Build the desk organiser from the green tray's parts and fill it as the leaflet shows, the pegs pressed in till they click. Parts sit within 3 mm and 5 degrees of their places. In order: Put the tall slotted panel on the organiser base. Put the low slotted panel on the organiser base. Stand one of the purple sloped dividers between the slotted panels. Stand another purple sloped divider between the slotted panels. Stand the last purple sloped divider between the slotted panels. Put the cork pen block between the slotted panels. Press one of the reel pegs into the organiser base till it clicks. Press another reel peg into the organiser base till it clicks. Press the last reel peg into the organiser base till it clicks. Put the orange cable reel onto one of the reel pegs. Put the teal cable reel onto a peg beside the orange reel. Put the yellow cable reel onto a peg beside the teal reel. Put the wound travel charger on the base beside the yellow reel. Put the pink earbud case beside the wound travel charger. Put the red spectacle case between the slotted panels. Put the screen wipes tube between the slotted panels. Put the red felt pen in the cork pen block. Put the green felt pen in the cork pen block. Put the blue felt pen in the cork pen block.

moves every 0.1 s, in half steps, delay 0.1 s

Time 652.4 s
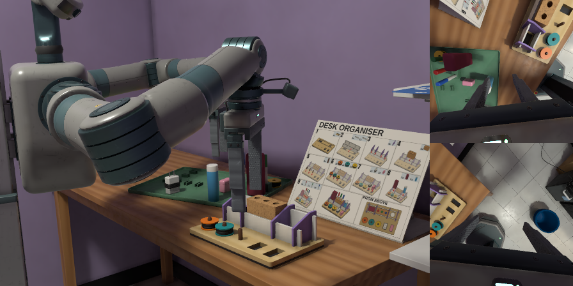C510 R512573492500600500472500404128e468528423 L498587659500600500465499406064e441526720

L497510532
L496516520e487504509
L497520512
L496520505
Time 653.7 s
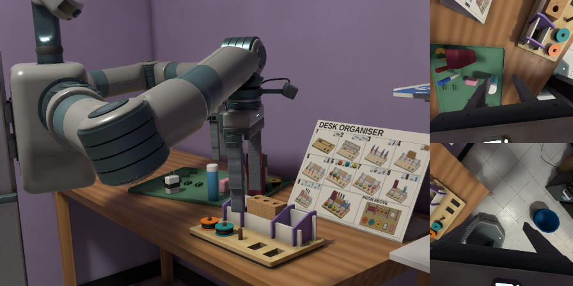C510 R511573491500600500471500404128e467529423 L499591663500600500465500406064e437527723

B498499451
B498499452
B499500463
B499500481
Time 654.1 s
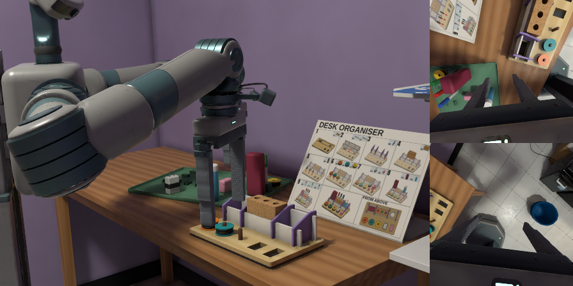C510 R499573474500600500459500409128e448529414 L509591647500600500453500412064e455527715

hold
hold
hold
hold
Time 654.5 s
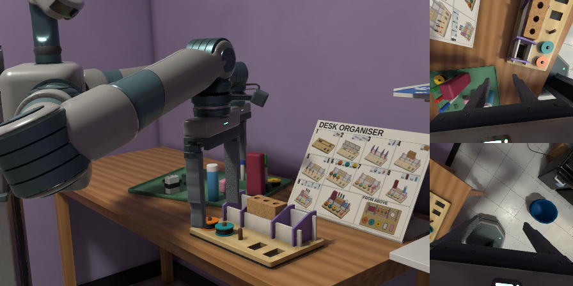C510 R497573473500600500457500410128e443529412 L511592645499600500451500413064e459527712

L499486504500500500505
L503476511500502500500
L509470527500504500500
L516470544500506500500
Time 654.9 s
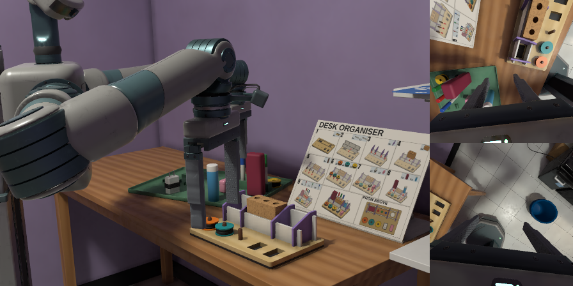C510 R497573473500600500457500410128e443529412 L511590645499600500451500413069e459527712

L529474573500512500500
L544478600500518500500
L555486622501524498500
L560492633501530498500
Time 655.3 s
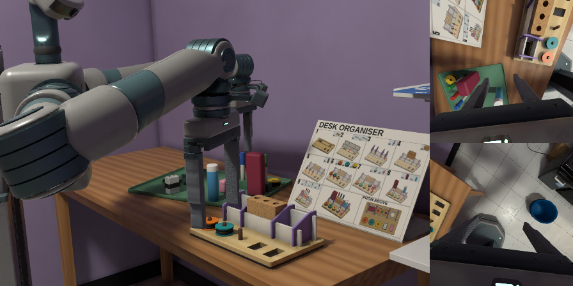C510 R497573473500600500457500410128e443529412 L516586656499600500445499416069e456525715

L560500638501532498500
L562504640501534498500e487504511
L562506640501534498500e497500503
R498498501 L561508642501534498500
